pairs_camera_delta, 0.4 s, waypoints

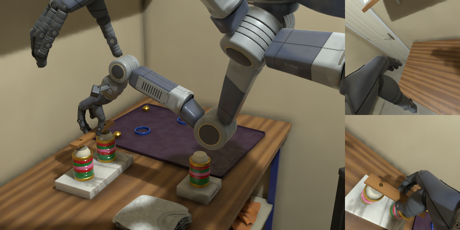R -241 47 1306, 0 92 40, -89 -18 41, 23, tips 15 28 124, 24 66 125, 6 66 125, -10 43 56, -22 42 51. L -147 -98 686, 1 92 40, 95 -13 27, 96, tips 15 12 123, 21 -106 124, 4 -106 125, -13 -107 122, -28 -104 102. Base. Camera 721, -1 -92 -40

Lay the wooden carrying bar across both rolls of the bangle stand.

R: position x=+0 y=+13 z=+5 grip=-15 thumb thumb_x=+2 thumb_y=+15 thumb_z=-5 index index_x=-1 index_y=-8 index_z=-2 middle middle_x=-1 middle_y=-7 middle_z=-3 ring ring_x=+0 ring_y=+0 ring_z=+0 little little_x=+0 little_y=+0 little_z=+0 | base forward=+0 left=+0 turn_left=+0.0
